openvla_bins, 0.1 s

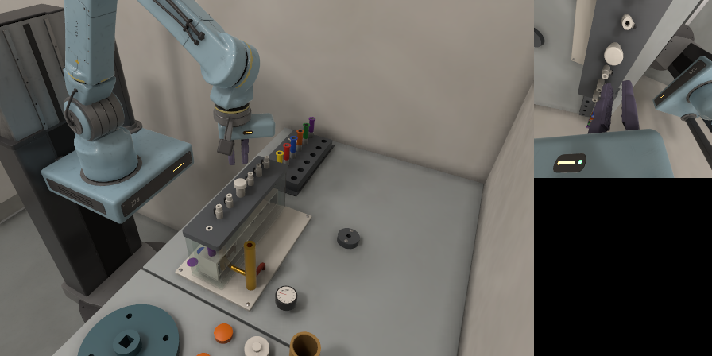R -65 -40 745, -1 79 62, -99 9 -14, 14. Camera 1464, 0 -79 -62

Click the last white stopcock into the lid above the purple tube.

134 122 145 128 119 121 51
